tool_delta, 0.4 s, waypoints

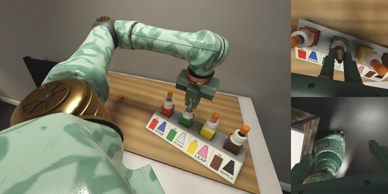R 403 230 -238, 0 100 1, 24 1 -97, 110. L 160 340 345, 9 98 16, 85 0 -53, 17. Base. Head 63 42. Camera 497, 0 67 74, 100 0 0

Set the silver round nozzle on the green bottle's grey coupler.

R500500500 L499500515500500500495
